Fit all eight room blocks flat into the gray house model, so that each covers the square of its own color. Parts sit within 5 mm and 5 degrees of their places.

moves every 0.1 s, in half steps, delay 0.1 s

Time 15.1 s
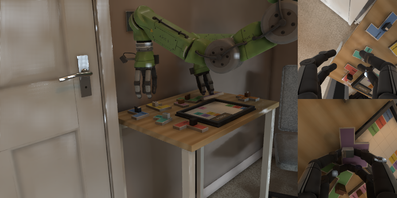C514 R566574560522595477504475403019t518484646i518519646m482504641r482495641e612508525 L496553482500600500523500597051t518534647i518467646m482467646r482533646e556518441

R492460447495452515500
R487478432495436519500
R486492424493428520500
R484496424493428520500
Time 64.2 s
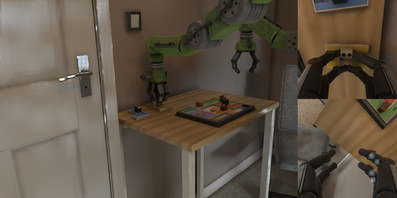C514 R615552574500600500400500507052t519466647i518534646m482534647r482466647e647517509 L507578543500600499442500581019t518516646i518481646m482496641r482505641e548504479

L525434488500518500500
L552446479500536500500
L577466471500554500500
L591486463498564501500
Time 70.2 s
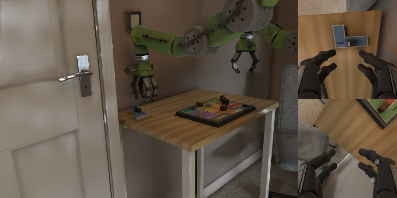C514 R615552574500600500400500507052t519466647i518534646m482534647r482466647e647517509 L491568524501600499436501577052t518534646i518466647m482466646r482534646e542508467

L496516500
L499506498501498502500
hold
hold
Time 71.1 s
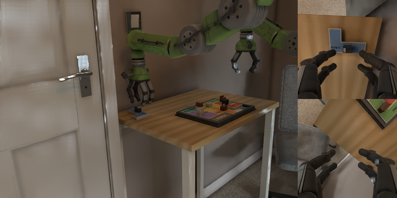C514 R615552574500600500400500507052t519466647i518534646m482534647r482466647e647517509 L488572525500600500431500573052t518534646i518466647m482466646r482534646e540507468

hold
L502512499t500495500i500506500m500505500r500495500
L502524499t500489500i500512500m500511500r500489500
L501530497t500488500i500512500m500512500r500488500
L501528497t500488500i500513500m500512500r500488500
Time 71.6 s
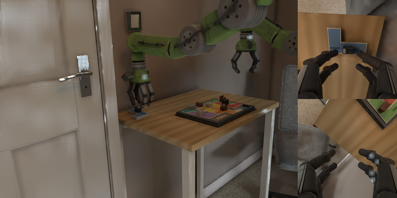C514 R615552574500600500400500507052t519466647i518534646m482534647r482466647e647517509 L488575525500600500431500573036t518526646i518474647m482473647r482527646e540507468

L501522497t500488500i500513500m500512500r500488500
L501514497t500495500i500502499m500506500r500495500
Lt500488495i500519491m500516493r500484493
Lt500476487i500538478m500531481r500469481
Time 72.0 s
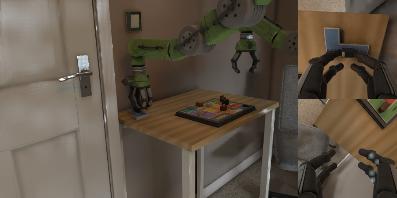C514 R615552574500600500400500507052t519466647i518534646m482534647r482466647e647517509 L488579525500600500431500573022t518518647i518480647m482485646r482515646e540507468

Lt500467479i500548466m500539471r500461471
Lt500468480i500546468m500530478r500470478
Lt500466479i500549466m500532478r500468478
Lt500466480
L501494497
L501480497
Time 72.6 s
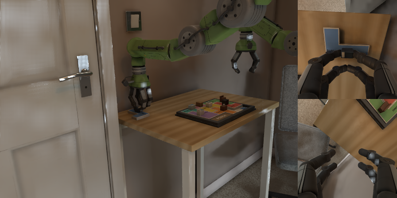C514 R615552574500600500400500507052t519466647i518534646m482534647r482466647e647517509 L488579525500600500431500573019t518516645i518482646m482495641r482504641e540508468

L504460498501502502500
L518440497501508502500
L541434494500516500500
L578448490499532498500
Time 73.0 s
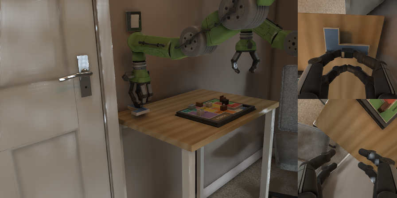C514 R615552574500600500400500507052t519466647i518534646m482534647r482466647e647517509 L489573525499600500433500574019t518516645i518482646m482495641r482504641e542509467

L610472488499546498500
L628490487499552498500
L632496485498554501500
L632500485498554501500
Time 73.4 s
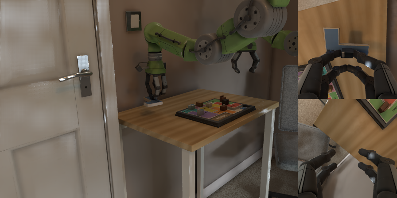C514 R615552574500600500400500507052t519466647i518534646m482534647r482466647e647517509 L508565523500600501456499590019t518516645i518482646m482495641r482504641e554515461

L630502486499556498500
L630500486498556496500
L630500486499554498500
L630500486499554498500
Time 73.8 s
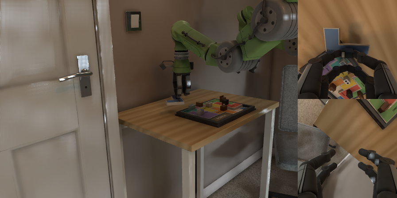C514 R615552574500600500400500507052t519466647i518534646m482534647r482466647e646517509 L535565520499600501493499600019t518516645i518482646m482495641r482504641e568520452

L632502485499554498500
L630500486499554498500
L632500485499554498500
L630500486499554498500
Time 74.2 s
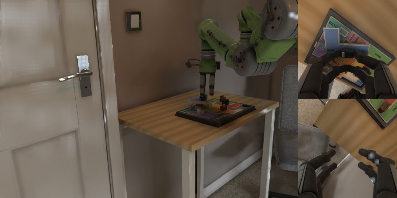C514 R615552574500600500400500507052t519466647i518534646m482534647r482466647e646517509 L561565517499600501530500595019t518516645i518482646m482495641r482504641e578522444

L628502485499554498500
L611502487499548498500
L592502488499540498500
L566506493499528498500
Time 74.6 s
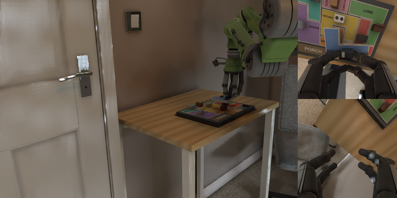C514 R615552574500600500400500507052t519466647i518534646m482534647r482466647e646517509 L587566515499600500562500578019t518516645i518482646m482495641r482504641e584522440

L545510493499518498500
L522508495
L507502497502504499500
hold
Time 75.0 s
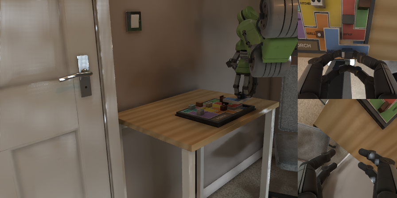C514 R615552574500600500400500507052t519466647i518534646m482534647r482466647e646517509 L597567513500600499573501568019t518516645i518482646m482495641r482504641e586523439

hold
hold
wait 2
L498498496
hold
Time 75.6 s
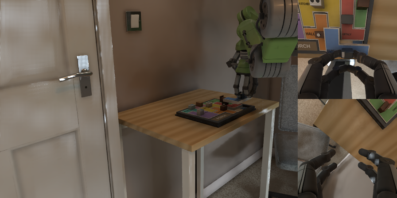C514 R615552574500600500400500507052t519466647i518534646m482534647r482466647e646517509 L597567514500600500573500568019t518516645i518482646m482495641r482504641e585523439

hold
hold
L499512498
L499524498
L499530498
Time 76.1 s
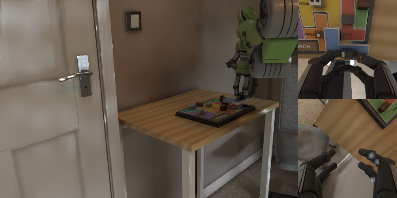C514 R615552574500600500400500507052t519466647i518534646m482534647r482466647e646517509 L596569513500600500573500568019t518516645i518482646m482495641r482504641e585523439

L499528498
L500528496
L500524496
L501518497
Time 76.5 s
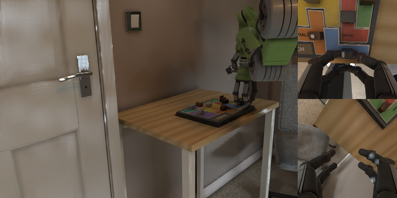C514 R615552574500600500400500507052t519466647i518534646m482534647r482466647e646517509 L596575513500600500573500568019t518516645i518482646m482495641r482504641e585525438

L499514498
L499510498
L499508498
hold
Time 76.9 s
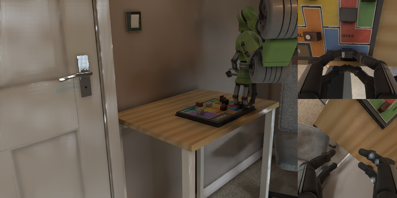C514 R615552574500600500400500507052t519466647i518534646m482534647r482466647e646517509 L596578513500600500573500568019t518516645i518482646m482495641r482504641e585526438

hold
Lt500474487i500540479m500525484r500475484
Lt500491496i500515495m500510495r500491495
Lt500501500i500500501m500500501r500500501
L500500496t500501500i500499500m500499500r500501500
Lt500501500i500499500m500499500r500501500
Lt500501500i500499499m500499499r500501499
L499500498t500505500i500495500m500492501r500507501
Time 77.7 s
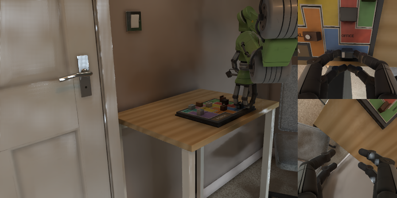C514 R615552574500600500400500507052t519466647i518534646m482534647r482466647e646517509 L596578513500600500573500568024t518519646i518479647m482493642r482507642e585527437

L499496498t500513500i500488500m500482503r500518503
L499484498t500517500i500484500m500476504r500525504
L501468497t500518500i500483500m500474503r500526503
L500448496t500513501i500486500m500479502r500521502
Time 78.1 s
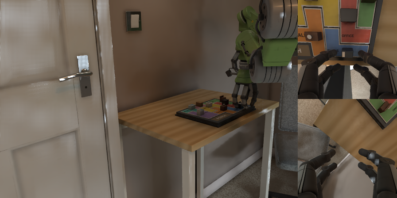C514 R615552574500600500400500507052t519466647i518534646m482534647r482466647e646517509 L596576513500600500573500568052t518534646i518466647m482473646r482527646e585526437

L501432491i500492500
L498416484t500503500r500507500
L497408476
L497414471
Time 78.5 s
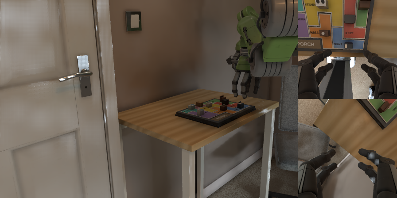C514 R615552574500600500400500507052t519466647i518534646m482534647r482466647e646517509 L596562511500600501573499568072t518544647i518456647m482457647r482543647e585522438

L497428471m500499500
L497448477
L498464484
L498482490
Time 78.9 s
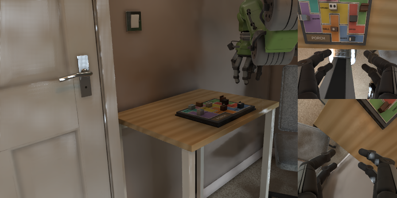C514 R615552574500600500400500507052t519466647i518534646m482534647r482466647e646517509 L595548506500600501573499568072t518544646i518456647m482456647r482544647e585513435

hold
Le498474496
hold
Le502484499
Re500502500 Le500478496
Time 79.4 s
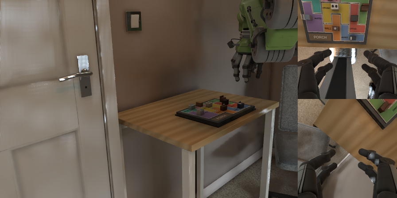C514 R615552574500600500400500507052t519466647i518534646m482534647r482466647e646517509 L595547506500600500573500568072t518544646i518456647m482456647r482544647e585511434

hold
hold
hold
hold
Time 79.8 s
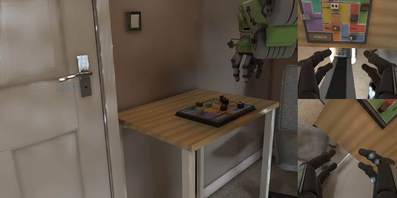C514 R615552574500600500400500507052t519466647i518534646m482534647r482466647e646517509 L595547506500600500573500568072t518544646i518456647m482456647r482544647e585508433

hold
hold
hold
hold
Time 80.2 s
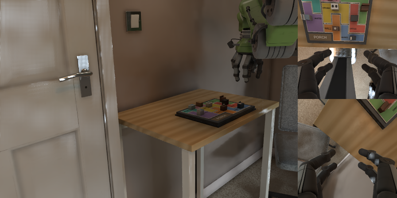C514 R615552574500600500400500507052t519466647i518534646m482534647r482466647e646517509 L595547506500600500573500568072t518544646i518456647m482456647r482544647e585509433

hold
hold
hold
hold
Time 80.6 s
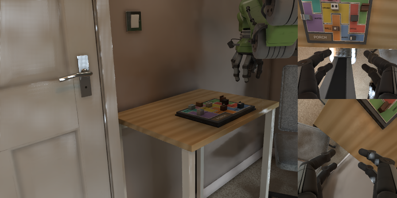C514 R615552574500600500400500507052t519466647i518534646m482534647r482466647e646517509 L595547506500600500573500568072t518544646i518456647m482456647r482544647e585509433

done
